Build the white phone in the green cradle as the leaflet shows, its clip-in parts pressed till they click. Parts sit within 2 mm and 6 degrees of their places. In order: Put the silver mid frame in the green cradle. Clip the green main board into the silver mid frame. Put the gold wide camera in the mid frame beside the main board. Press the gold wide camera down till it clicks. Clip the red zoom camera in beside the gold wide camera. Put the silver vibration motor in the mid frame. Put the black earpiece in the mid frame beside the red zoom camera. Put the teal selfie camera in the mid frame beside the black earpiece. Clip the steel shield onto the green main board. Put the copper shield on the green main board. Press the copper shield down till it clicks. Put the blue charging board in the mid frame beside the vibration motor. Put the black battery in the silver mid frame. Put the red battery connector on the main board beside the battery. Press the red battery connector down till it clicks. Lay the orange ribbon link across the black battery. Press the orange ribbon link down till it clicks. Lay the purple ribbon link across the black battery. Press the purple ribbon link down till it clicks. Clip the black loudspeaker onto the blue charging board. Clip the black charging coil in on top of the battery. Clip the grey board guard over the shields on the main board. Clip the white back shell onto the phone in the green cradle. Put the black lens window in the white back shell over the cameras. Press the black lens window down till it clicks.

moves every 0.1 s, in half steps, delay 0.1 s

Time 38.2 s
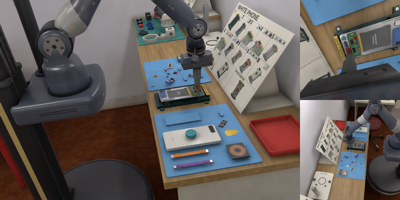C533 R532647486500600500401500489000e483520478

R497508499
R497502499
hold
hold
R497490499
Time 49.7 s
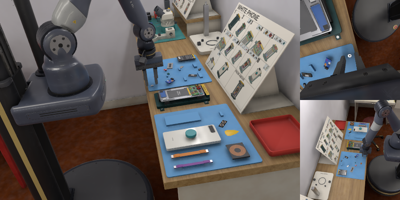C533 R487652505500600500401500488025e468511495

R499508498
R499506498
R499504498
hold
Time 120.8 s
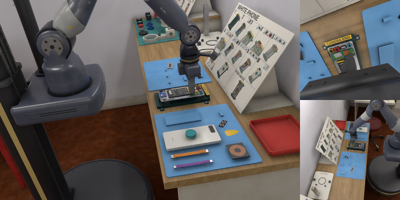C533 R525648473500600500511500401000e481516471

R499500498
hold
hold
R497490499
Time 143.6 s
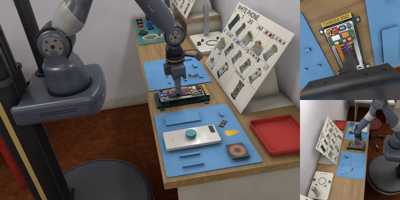C533 R512648475500600500511500401000e476512472

hold
R499510498
R499504498
R499500498
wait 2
R499490498
R499480503
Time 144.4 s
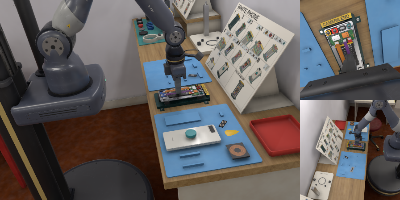C533 R512647475500600500511500401000e476512472

R506470520501502502500
R516470540501506504532
R528478566498512508500
R536488587499518513500
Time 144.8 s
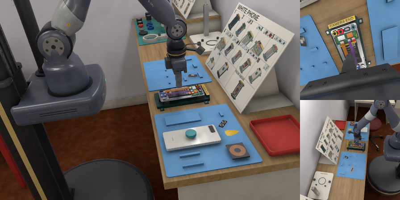C533 R514642480498600500509500400000e473510474

R540496596500520514500
R540500601501522516500
R541504598503522515500
R540510596503520515500
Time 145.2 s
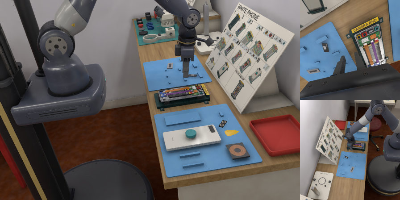C533 R523641500488599500494499400032e479516485

R532524578505520514500
R521538556505520514500
R512536528504514509500
R504528509503510505500
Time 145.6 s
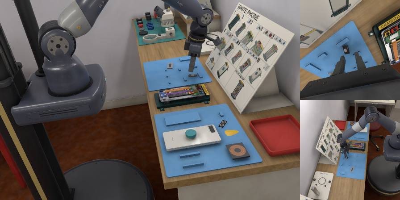C533 R530646517477597504479499402032e487529493

R499516498
hold
R499502498
hold
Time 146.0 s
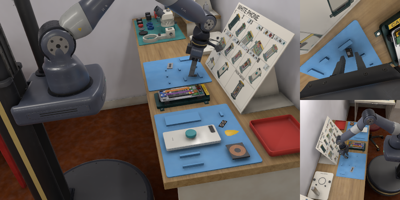C533 R531650518475597507475500403032e489533494

hold
hold
R496504498500504500494
R493512500500508500500
R496514501500508500500
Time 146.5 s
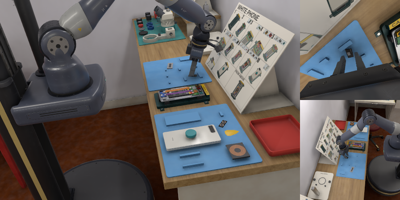C533 R531651518475597507474500404026e489533494

R497510499
R499504498500500500500
hold
hold
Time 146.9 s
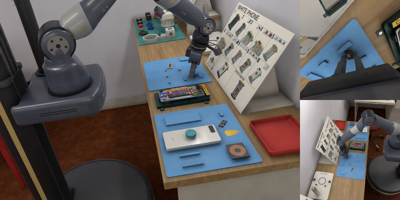C533 R530654519475597508470500404026e490535494

R497498499500500500490
hold
R499498498
hold
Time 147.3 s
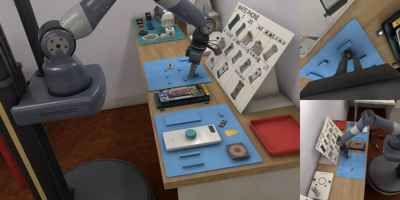C533 R530654519475597507470500404019e490535495

hold
R499498498500500500496
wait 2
R497488499
R496476498500498500500
R494462495500488500500
R489454484500472500500
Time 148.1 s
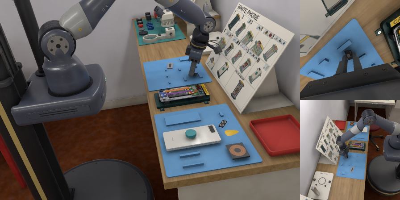C533 R530651519475597507471500404019e489533494

R471454462500444500500
R452462438500420500500
R439476418500410500500
R432490408499408498500
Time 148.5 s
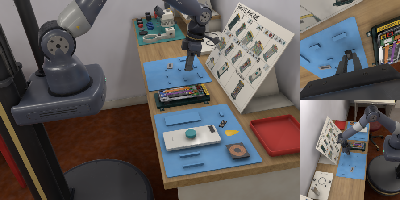C533 R524642511474597498511500401019e483524492

R427496402497408499500
R430498405497408499500
R434502412497408499500
R441504422497408499500
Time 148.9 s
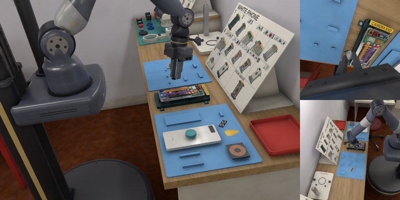C533 R509641491482597482572500431019e475513487

R453508435498408501500
R463512450500412500500
R478514471500434500500
R489514488499460498500
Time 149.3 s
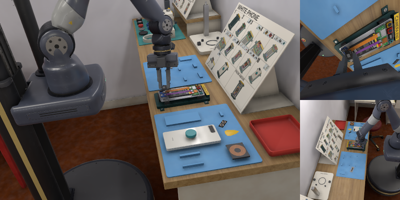C533 R499643477498597474600500492019e469508483

R497510495499482498500
R499506498
R500502500500500500500
R500500500
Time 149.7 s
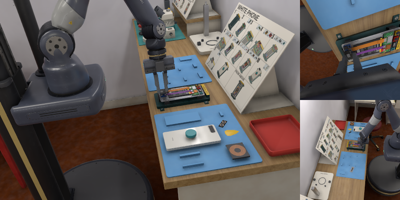C533 R498645475503597474599500511019e470508483

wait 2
R499500498
R499504498
R499506498
R499506498
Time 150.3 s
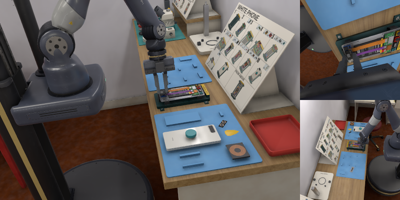C533 R498646475503597474599500511019e470508483

R499508498
R497510499501502502500
R497508499
R499510498
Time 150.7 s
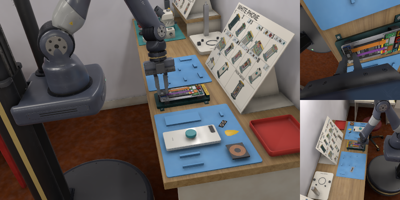C533 R498647475503597474599500511019e471509483

R499510498
hold
R497504499
R497500499
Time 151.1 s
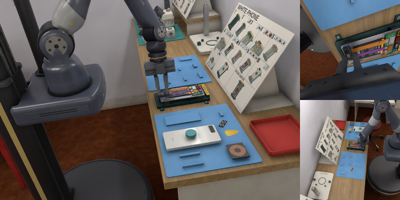C533 R498647475503597474599500511019e471510483

hold
hold
R497498499500500500510
R497498499500500500505
hold
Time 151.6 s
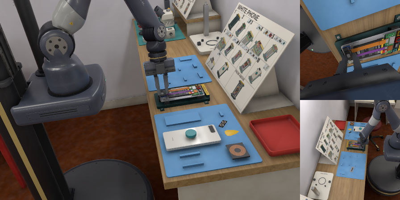C533 R498647475503597474599499511019e471509483

hold
R500494500
R499484498
R505476489501504502500
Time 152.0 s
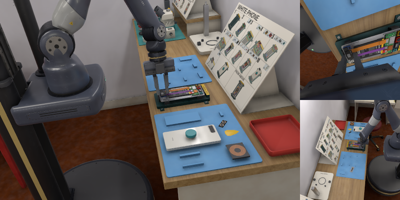C533 R498647475503597474599500511024e471509483

R515474473503510501500
R531478447504524499540
R548486421507540500540
R561492402507550500540
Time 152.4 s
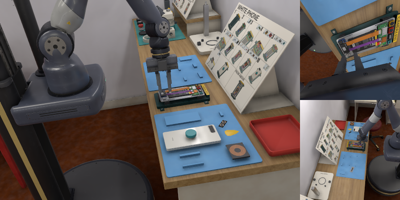C533 R500642471501597475600500505025e469506477

R565496394509554499533
R566498391508554497500
R568500387507554495500
R570500386507554495500
